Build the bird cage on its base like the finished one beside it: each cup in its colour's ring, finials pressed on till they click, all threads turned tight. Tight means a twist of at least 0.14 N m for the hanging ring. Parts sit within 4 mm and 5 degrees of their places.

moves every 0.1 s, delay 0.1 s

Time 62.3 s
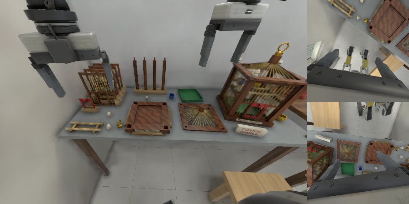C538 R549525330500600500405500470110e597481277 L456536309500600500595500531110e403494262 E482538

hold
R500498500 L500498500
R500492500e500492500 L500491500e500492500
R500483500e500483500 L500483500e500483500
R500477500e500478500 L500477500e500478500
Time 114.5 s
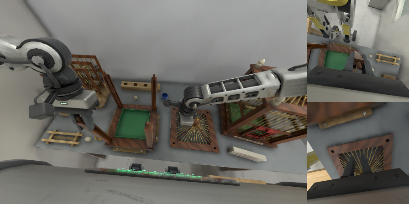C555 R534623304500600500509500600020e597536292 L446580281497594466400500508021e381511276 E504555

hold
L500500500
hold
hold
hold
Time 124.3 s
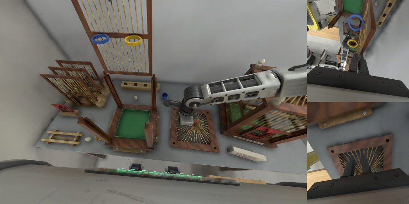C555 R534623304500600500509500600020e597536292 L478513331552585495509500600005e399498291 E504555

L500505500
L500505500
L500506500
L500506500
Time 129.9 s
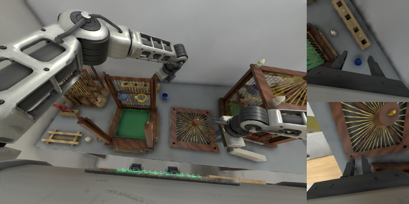C555 R572623284500600500509500600020e626533252 L510606358473590534580501561062e466528310 E504555

L519541481514513507500e514543487
L510529481510509504500e504531491
L504516487505505502500e499518495
L501507494e498509498
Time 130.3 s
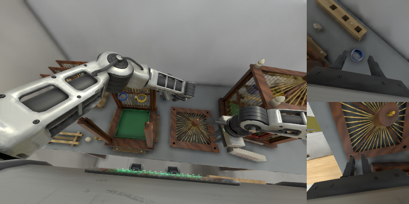C555 R572623284500600500509500600020e626533252 L519624351472577558590500543062e473547305 E504555

L500502499500501500500
hold
hold
L498507506
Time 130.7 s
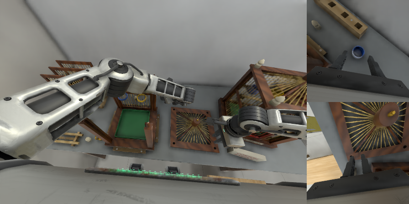C555 R572623284500600500509500600020e626533252 L519625350473577558591500542062e473548305 E504555

L495513511
L495514511
L496511508
L498506504
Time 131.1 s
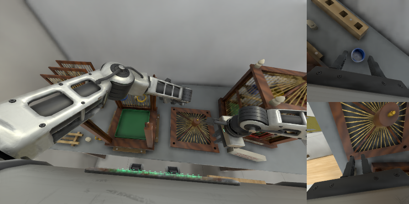C555 R572623284500600500509500600020e626533252 L518629353473577558591500542062e473550303 E504555

hold
hold
hold
L500500500501500500460
L500500500501500500460
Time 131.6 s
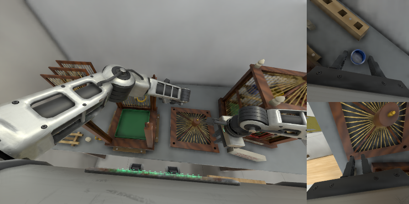C555 R572623284500600500509500600020e626533252 L517631355473577558591500542062e474551303 E504555

L500500500500500500460
L500500500500500500490
L500491500500500500490
L500476500500500500490
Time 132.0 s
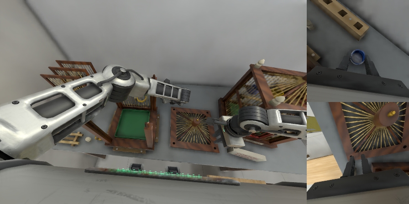C555 R572623284500600500509500600020e626533252 L517631355473576559591500542041e474551303 E504555

L499459500
L498446499500501500500
L497439498
L495438497499501500500
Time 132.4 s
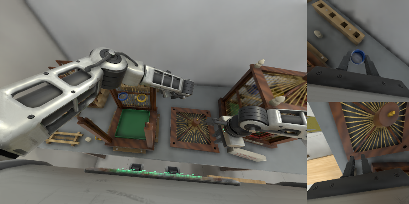C555 R572623284500600500509500600020e626533252 L517615354474576559591500541041e468540308 E504555

L493439495
L491439494500501501500
L489439493500502501500
L487439492500502500500
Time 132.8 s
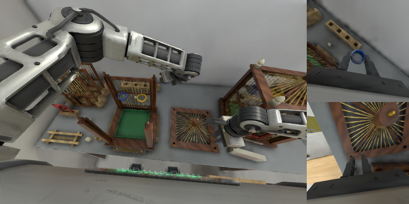C555 R572623284500600500509500600020e626533252 L514588352475576559592500539041e460522312 E504555

L485440491500502500500e475468498
L483442489
L480443488500502500500
L477444486
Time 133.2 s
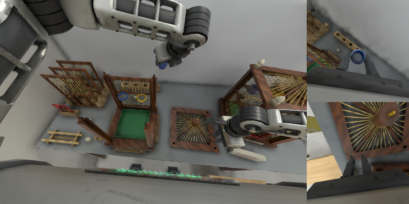C555 R572623284500600500509500600020e626533252 L508562348477576560593500536041e449508311 E504555

L473447484500502501500e470464485
L469451482500502501500e468463481
L464456479500502500500e463464476
L459463476499501500500e458471473
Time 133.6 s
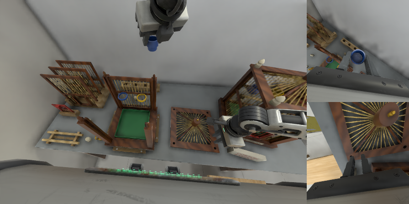C555 R572623284500600500509500600020e626533252 L496538341479576561594500533041e436493305 E504555

L456479474499501500500e455486476
L454499474499502500500e453501481
L457521478
L465540483500501500500
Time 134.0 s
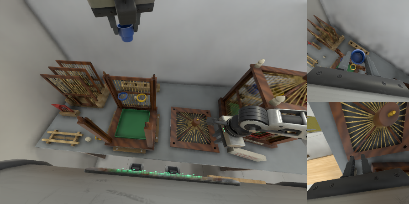C555 R572623284500600500509500600020e626533252 L478529330481576562595500530041e416486295 E504555

L474554488500501501500
L482559493499502501500
L488561496
L492562499e498529513
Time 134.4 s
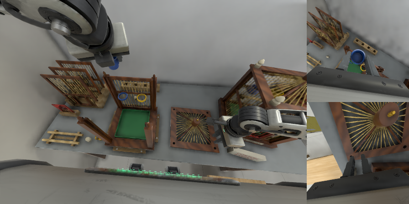C555 R572623284500600500509500600020e626533252 L466550324482576562596500527041e404496294 E504555

L496558500500501500500e502529514
L498552501500502500500
L499542502
L500531504e502523507
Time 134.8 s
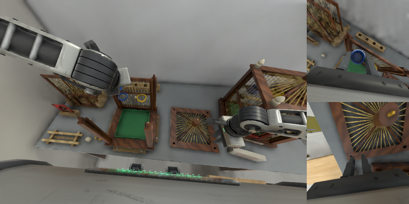C555 R572623284500600500509500600020e626533252 L463575324483576562597501526041e405510300 E504555

L500521505
L500513504
L500506502
L501502500
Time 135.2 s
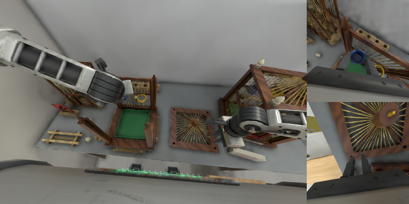C555 R572624284500600500509500600020e626533252 L463586326483576562597500526041e406517302 E504555

L500501500
hold
hold
hold
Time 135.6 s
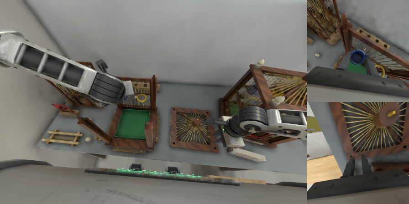C555 R572624284500600500509500600020e626533252 L463587326483576562597500526041e406518302 E504555

L500501500
L501503500500500499500
L501505500
L500506500
L500506500
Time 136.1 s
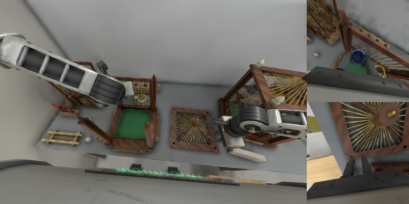C555 R572624284500600500509500600020e626533252 L463588326484577562597500526041e406519303 E504555

L500506500
L500505500
L500505500
L500505500
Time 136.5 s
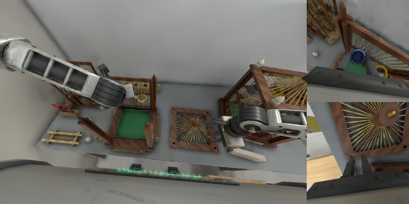C555 R572624284500600500509500600020e626533252 L463591326484577562597500526041e407520303 E504555

L500504500
hold
hold
R500500500500500500540 L500501500499500500513
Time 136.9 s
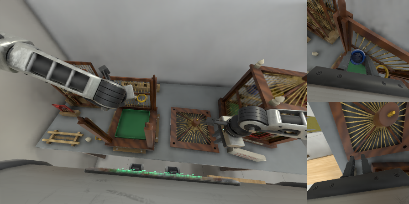C555 R572624284500600500509500600020e626533252 L463592326484576562597500526041e407521303 E504555

R500500500500500500540
R500500500500500500537
hold
R500493502 L501494496
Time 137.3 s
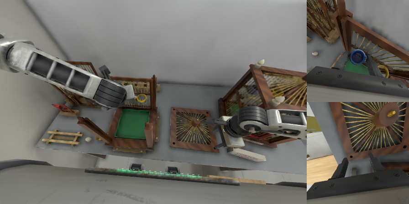C555 R572624284500600500509500600062e626533252 L463592326484577562597500526054e407521303 E504555

R501477508500501498500 L503482487
R503461516500501497500 L506469480496500499500
R506451527499502495500 L508456480488500497500
R508448535499503494500 L506451484481500495500
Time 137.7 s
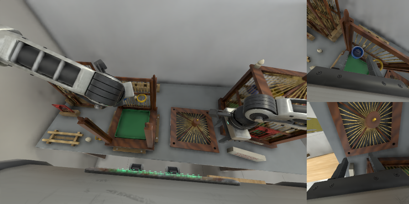C555 R573612289503600500511500599062e627531251 L465582320485580558597500526054e407517303 E504555

R510448539500503493500 L499454489479500495500
R513449540500503493500 L489465495479500495500
R517450541500504494500e492480518 L477482503480500494500
R519451541500505494500e491480518 L465499509480500494500
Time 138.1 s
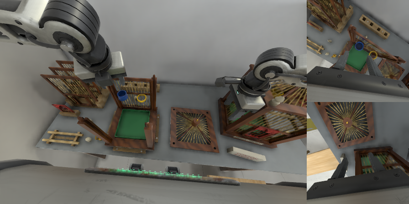C555 R578589306513599499516499599062e624524258 L463565316491595531597500525054e397508294 E504555

R522452539501505495500e491482515 L456515510478500494500
R527453537501505497500e493483510 L452527510480500495500
R532454534501505499500 L451534507488501497500
R536455530501506500500 L452536501495501499500
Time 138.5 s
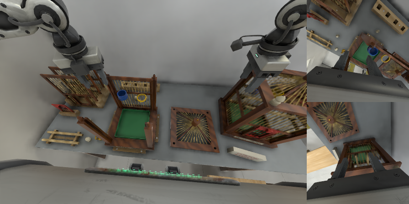C555 R589567323518598499523497597062e621515264 L444572321500600502597499526054e384516282 E504555

R541457526502507502500 L454536492
R547460521502507504500 L460532484
R552465515502508506500 L471523477
R555470510502508507500 L483514477
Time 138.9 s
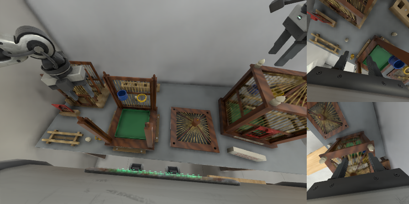C555 R608549333513599499533497594062e619511266 L425587316501600500597499525054e375524267 E504555

R559476505503509508500 L492507485
R561485498504510509500 L497503494
R562496490504511509500
R561507484504511509500
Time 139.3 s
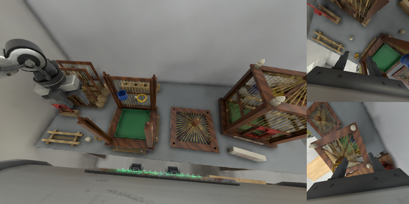C555 R633539334499600503546498589062e618509266 L422590310500600500597500525054e372526258 E504555

R557519478505510508500
R552530474506510506500
R546537471507510504500
R540541469507510504500
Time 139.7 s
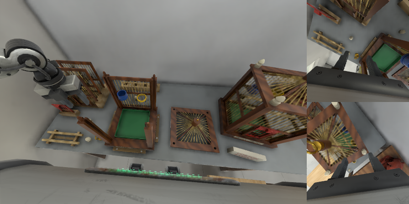C555 R656549324488599512559498581062e621512263 L422590311500600500597500525054e372526259 E504555

R535544467506510503500
R531547467506509503500
R526549466506509503500
R523550466505510502500
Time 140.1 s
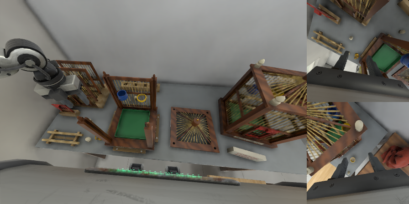C555 R672571308485596524572494569062e628524245 L422590311500600500597500525054e372526259 E504555

R519550465504510502500
R513552465502511502500
R505554465499513502500
R497556469497514502500
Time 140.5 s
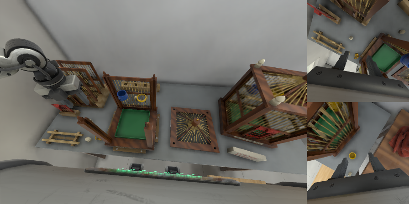C555 R678591295486595529581494558062e629528236 L422590311500600500597500525054e372526259 E504555

R489558479495513502500
R485557490494511501500 L500500500
R487550499495506500500
R493537503
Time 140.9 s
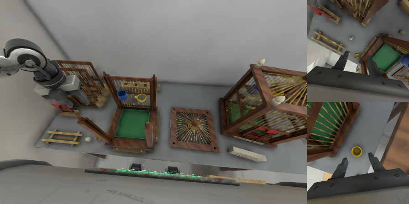C555 R673618287489596524591500542062e629531234 L422590311500600500597500525054e372526259 E504555

R497520503499501500500e500506515
R499507502e499500508
hold
hold
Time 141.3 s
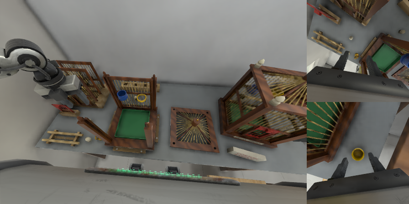C555 R672624288489597523591500542062e629533238 L422590311500600500597500525054e372526259 E504555

R500510502
R499518504
R498519505500499500500
R498515504
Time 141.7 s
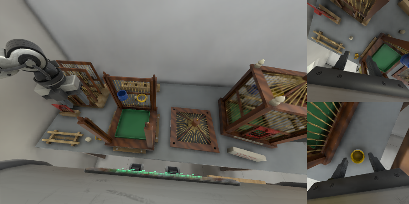C555 R672629289489597523591500542062e628535241 L422590310500600500597500525054e372526258 E504555

R499509502
R500503501
hold
hold
R500500500500500500460
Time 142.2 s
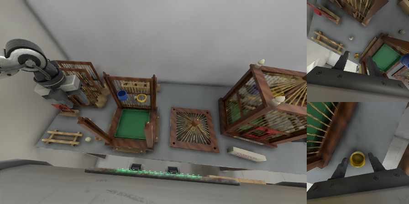C555 R671632290489597523591500542062e627538244 L422590311500600500597500525054e372526259 E504555

R500500500500500500460
R500500500500500500460
R500500500500500500490
R500497500500500500490
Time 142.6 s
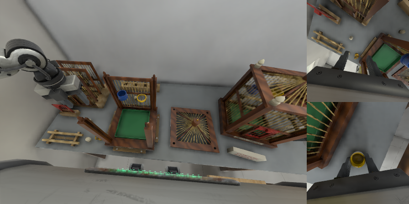C555 R671632290489597523591500542041e627538244 L422590311500600500597500525054e372526259 E504555

R500483500500500500490
R501466502
R501450506500501501500
R501441511
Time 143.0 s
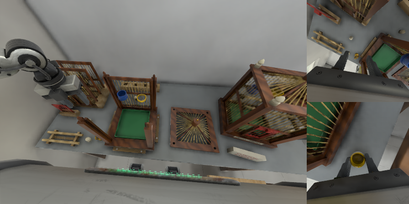C555 R671625290489597523591500542041e629534240 L422590311500600500597500525054e372526259 E504555

R501439514500502501500
R500439516
R500440519500503500500
R498440521500503500500
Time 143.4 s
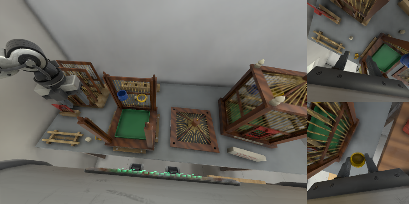C555 R672599296489596524592501540041e630528232 L422590311500600500597500525054e372526259 E504555

R496441523500504501500
R494442525500504501500
R489445527500505500500
R484447529500506500500e496485523
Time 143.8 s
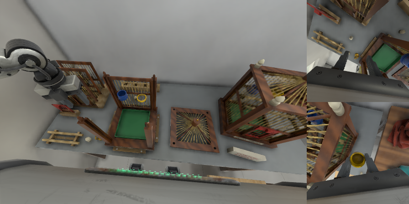C555 R670569307490596525594501534041e629524240 L422590311500600500597500525054e372526259 E504555

R476453531499507499500e495483520
R467460532499508499500
R457471530500509499500
R450481527500509499500
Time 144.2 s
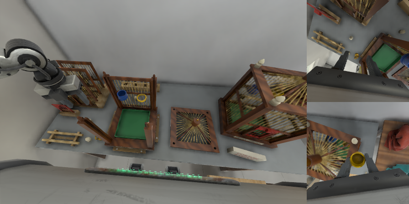C555 R660552319493597525597500524041e628519246 L422590310500600500597500525054e372526259 E504555

R444490523501508499500
R440496519501508499500
R438500512501507500500
R437501507501506501500
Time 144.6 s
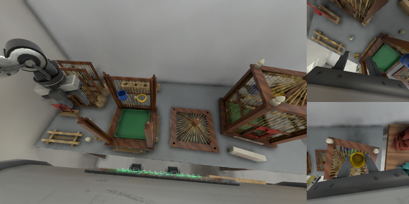C555 R636546329499597526599497512041e627518248 L422590311500600500597500525054e372526259 E504555

R437502503501505501500e498495505
R441503500501504501500
R464502499
R488501499
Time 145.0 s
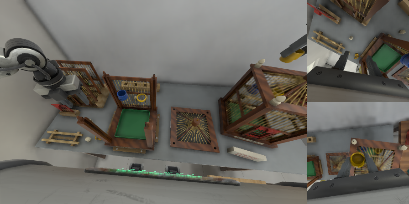C555 R610546331502596528600497504041e627516249 L422589310500600500597500525054e372526259 E504555

R499501500
hold
hold
hold
R474501498500501500500
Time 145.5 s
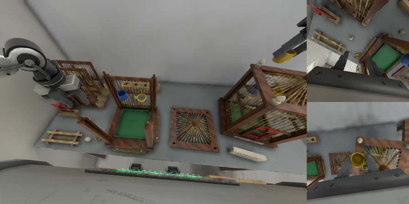C555 R606546331501596528600498503041e626516250 L422589311500600500597500525054e372526259 E504555

R447502496500503500500
R436502494501504500500
R436503493501504501500
R437503491500504502500e487486526
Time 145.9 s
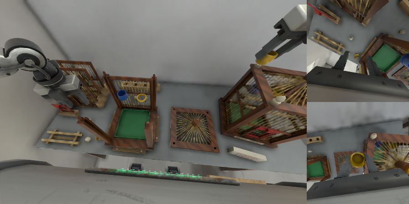C555 R588547329502596528600498500041e625514255 L422589310500600500597500525054e372526258 E504555

R437503491499504501500e483483530
R437503491500504501500e478483533
R437503491500504501500
R438503490500504501500
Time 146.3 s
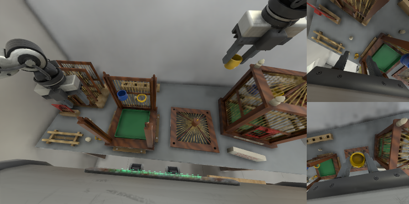C555 R561549326503596528600499494041e617508268 L422590310500600500597500525054e372526259 E504555

R438505490499505501500
R438507491499505501500
R438508492500505501500e451486534
R439510493500505501500e447488530
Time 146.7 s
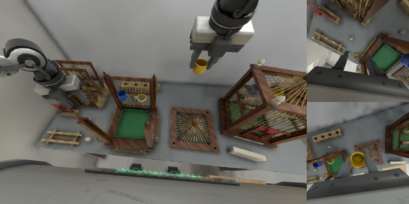C555 R530552321504596527599499486041e594500289 L422589311500600500597500525054e372526259 E504555

R439513493499505501500e443494527
R440518494499504501500
R442523496500504500500
R448532500500504500500
